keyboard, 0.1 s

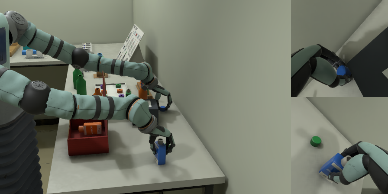R 50 558 1014, -3 99 11, 96 0 27, 24, tips 12 20 105, 18 56 106, 3 57 105. L 82 587 1475, 0 100 0, -99 0 -11, 21, tips 12 -21 105, 18 -54 106, 4 -55 105. Base. Camera 1383, 0 34 94, 100 0 0

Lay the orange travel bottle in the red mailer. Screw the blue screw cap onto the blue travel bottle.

R> a1 r13 x15 L> a1 r14 s1 x15
